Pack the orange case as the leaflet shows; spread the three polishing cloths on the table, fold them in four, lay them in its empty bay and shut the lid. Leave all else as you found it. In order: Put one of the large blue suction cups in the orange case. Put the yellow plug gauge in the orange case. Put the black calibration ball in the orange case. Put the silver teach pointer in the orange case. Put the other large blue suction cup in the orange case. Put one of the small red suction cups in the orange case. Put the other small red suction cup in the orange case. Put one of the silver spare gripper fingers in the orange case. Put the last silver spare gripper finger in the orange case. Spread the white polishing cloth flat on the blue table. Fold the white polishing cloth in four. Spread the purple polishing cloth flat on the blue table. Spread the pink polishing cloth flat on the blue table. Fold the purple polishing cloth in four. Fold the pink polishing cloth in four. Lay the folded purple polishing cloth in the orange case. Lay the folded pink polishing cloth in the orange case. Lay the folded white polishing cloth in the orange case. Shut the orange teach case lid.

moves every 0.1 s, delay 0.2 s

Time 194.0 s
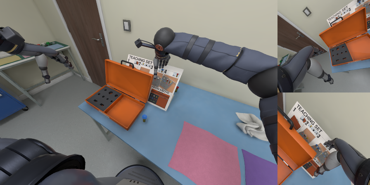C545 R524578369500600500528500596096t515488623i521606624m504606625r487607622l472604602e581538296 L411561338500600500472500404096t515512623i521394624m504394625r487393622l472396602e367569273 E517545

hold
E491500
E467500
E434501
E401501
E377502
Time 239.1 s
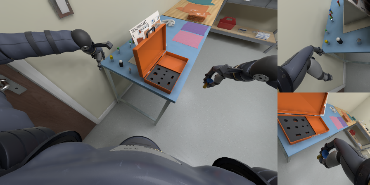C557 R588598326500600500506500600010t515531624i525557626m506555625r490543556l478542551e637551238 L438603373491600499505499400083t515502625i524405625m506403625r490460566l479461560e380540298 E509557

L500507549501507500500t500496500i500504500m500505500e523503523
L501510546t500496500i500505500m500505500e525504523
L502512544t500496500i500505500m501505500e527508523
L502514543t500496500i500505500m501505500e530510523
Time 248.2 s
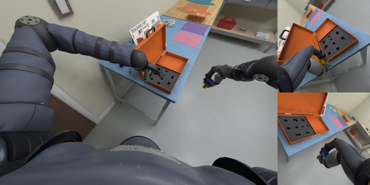C557 R588599326500600500506500600010t515531624i525557626m506555625r490543556l478542551e637551238 L512611349492600504446499416018t515470624i524438625m506436626r490457556l478458551e424541326 E509557

L526501543e532506504
L527501543e534509503
L527502543e537513502
L526504543e539516500
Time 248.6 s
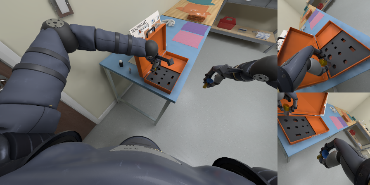C558 R588598326500600500506500600010t515531624i525557626m506555625r490543556l478542551e637551238 L525612367492600504445499416018t515470624i524438625m506436626r490457556l478458551e438543328 E509557

Rt503510498i497492497m501497499 L522509538e537518498
L515517529e530520497
L508521520e519519496
L502520512e510515497
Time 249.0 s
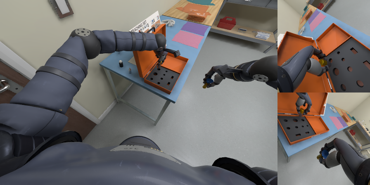C558 R588599326500600500506500600010t515531624i524557626m506555625r490543556l478542551e637551238 L536615384492600503445499416018t515470624i524438625m506436626r490457556l478458551e454550328 E509557

L499513506e505509499
L499506502e501502499
Le500501500
Rt501511497m500498499
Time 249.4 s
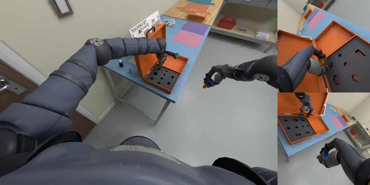C558 R588598326500600500506500600010t516531625i523557626m507555625r490543556l478542551e637551238 L538622390493600504445499416018t515470624i524438625m506436626r490457556l478458551e460556327 E509557

hold
L499500500501500499500
L498502499
L498503499
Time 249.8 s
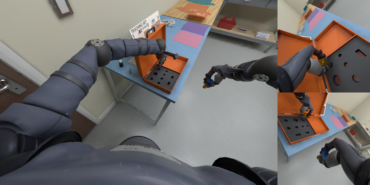C558 R588598326500600500506500600010t515531625i523557626m507555625r490543556l478542551e637551238 L538623390493600504445500416018t515470624i524438625m506436626r490457556l478458551e460557327 E509557

L500504500
L500503500
hold
hold
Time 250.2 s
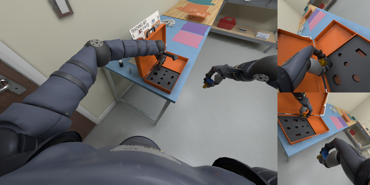C557 R588598326500600500506500600010t515531625i523557626m507555625r490543556l478542551e637551238 L538624390494600505445501416018t515470624i524438625m506436626r490457556l478458551e460557327 E509557

hold
L501500499
hold
L501501498t499491498m500507497
hold
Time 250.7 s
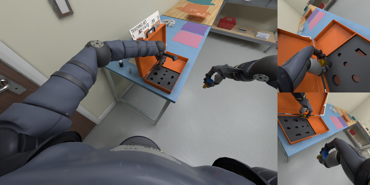C557 R588598326500600500506500600010t515531625i523557626m507555625r490543556l478542551e637551238 L538625390494600505445501416018t515470624i524438625m506436626r490457556l478458551e460558327 E509557

hold
hold
hold
L500500500
L499502500
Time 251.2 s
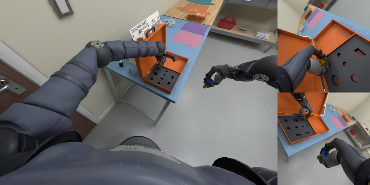C557 R588598326500600500506500600010t515531625i523557626m507555625r490543556l478542551e637551238 L538625389494600505445501416018t515471624i524439625m506436626r490457556l478458551e460558327 E509557

Rt500511497i499493498 L500503499
L500504500
L500504500
L499504500
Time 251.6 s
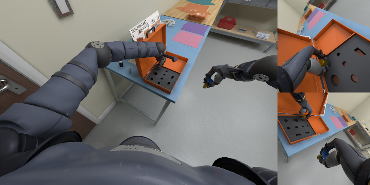C558 R588598326500600500506500600010t515531625i524557626m507556625r490543556l478542551e637551238 L538626389494600505445501416018t515471624i524439625m506436626r490457556l478458551e460559327 E509557

L499504499
L499504499
L500503500
L500503500
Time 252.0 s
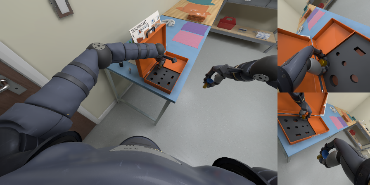C558 R588598326500600500506500600010t514531625i524557626m507556625r490543556l478542551e637551238 L538629389494600505445501416018t515471624i524439625m506436626r490457556l478458551e460560327 E509557

L500503499
L500502499
hold
Rt502511497i498492497
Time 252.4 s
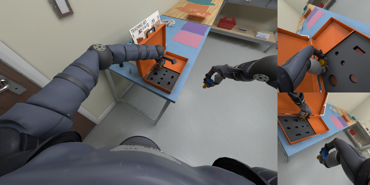C558 R588598326500600500506500600010t514531625i524557626m507556625r490543556l478542551e637551238 L538630389494600505445501416018t515470624i524439625m506436626r490457556l478458551e460561327 E509557

hold
L500500500t500493498i499502500m500505498
Lt500498499i500501500m500502499
Lt500501500i500499500m500499500
Lt500502500i500498500m500498500
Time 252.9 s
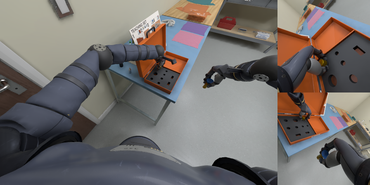C557 R588598326500600500506500600010t514531625i524557626m507556625r490543556l478542551e637551238 L538630389494600505445501416018t515470624i523438625m506436626r490457556l478458551e461561327 E509557

Lt500503500i500496500m500497500
Lt500504500i500495500m500496500
Lt500504500i500495500m500495500r500502503l501502504
Li500496500r500501503l500501503
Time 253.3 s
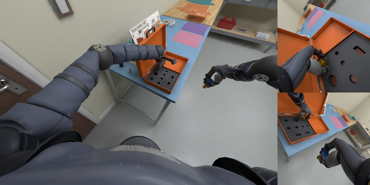C557 R588598326500600500506500600010t514531625i524557626m507556625r490543556l478542551e637551238 L538630389494600505445501416023t515473624i523436625m506434626r490457556l478458551e461561327 E509557

Li500497500r500502506l501502506
Lr500501503l500501503
Lr500500502l500500503
Rt503511497 Lr500500502l500500502
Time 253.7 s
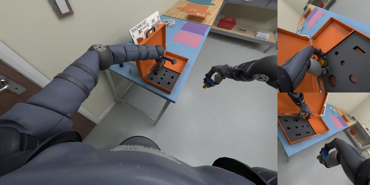C557 R588598326500600500506500600010t514531625i524557626m507556625r490543556l478542551e637551238 L538630389494600505445501416031t515476624i524431625m506429626r490458560l478460555e461561327 E509557

Ll501501502
Lr500500502l501501502
Lr500500502
L499498500
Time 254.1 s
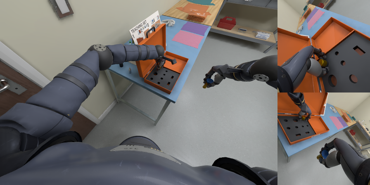C557 R588598326500600500506500600010t515531625i524557626m507556625r490543556l478542551e637551238 L538630389494600505445501416032t515477624i524430625m506429626r490459563l478461558e461561327 E509557

L499493500r500501501
L500486500r500501501
L500477500e496485501
L499469498t500501500i500499500e494478502
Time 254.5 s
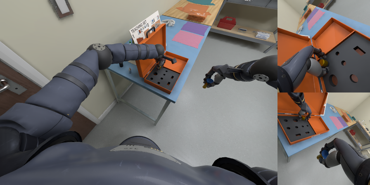C557 R588598326500600500506500600010t515531625i524557626m507556625r490543556l478542551e637551238 L538629389494600505445501416032t515477624i524430625m506429626r490459565l479461559e460561327 E509557

L493465489
L486467478t500503500i500497500m500497499
L479477468
L474489461t500504500i500496500m500496500
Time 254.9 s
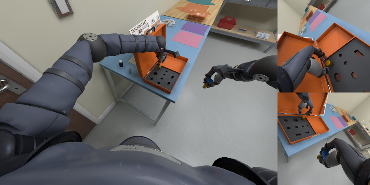C557 R588599326500600500506500600010t515531625i524557626m507556625r490543556l478542551e636551238 L536616386494600505445501416033t515477624i524429625m506429626r490460566l479461559e456552328 E509557

L472497458e461485499
L473499458t500504500i500496500m500496500e464486497
L473500458e466490496
L473500457t501504500i500497500m500497500e468493495
